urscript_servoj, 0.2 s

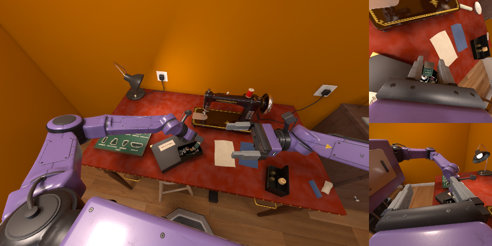R joints 138 54 26 121 49 -67 73, 382 -72 332, -21 97 -7, 98 22 1, 94. L joints 75 50 84 112 60 42 26, 507 48 108, 32 -59 -74, -55 -76 36, 37. Torso joints 733. Base. Camera 124 20 693, 61 16 -78, 26 -97 0
servoj([2.4015, 0.9366, 0.4575, 2.1116, 0.8504, -1.1781, 1.2785]) # right
rq_move(0) # right
servoj([1.3066, 0.8732, 1.4734, 1.9500, 1.0552, 0.7300, 0.4519]) # left
rq_move(153) # left
set_torso([0.733])
set_base([0.000, 0.000, 0.0000])

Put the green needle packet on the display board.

servoj([1.2967, 0.8514, 1.4696, 1.9290, 1.0429, 0.7204, 0.4619]) # left
set_base([0.000, 0.000, 0.0001])
